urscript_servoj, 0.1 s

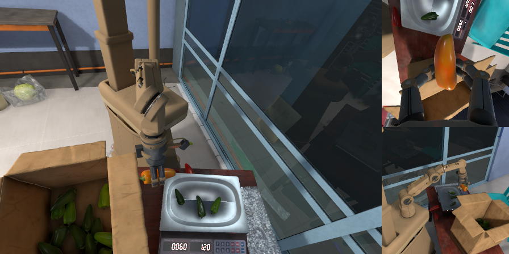R joints 35 48 36 -30 100 -37, 427 -253 366, 18 -12 -98, 85 -47 22, 31, tips 0 -23 122, 10 22 123, -10 22 123. Torso joints 316. Camera 606 -394 825, -38 56 -73, 73 67 14
servoj([0.6068, 0.8365, 0.6348, -0.5315, 1.7482, -0.6391])
rq_move(181)
set_thumb([0.000, -0.023, 0.122])
set_index([0.010, 0.022, 0.123])
set_middle([-0.010, 0.022, 0.123])
set_torso([0.316])

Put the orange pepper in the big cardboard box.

servoj([0.6833, 0.8407, 0.5807, -0.5519, 1.7706, -0.5139])
rq_move(216)
set_thumb([0.000, -0.014, 0.119])
set_index([0.010, 0.015, 0.121])
set_middle([-0.010, 0.015, 0.121])
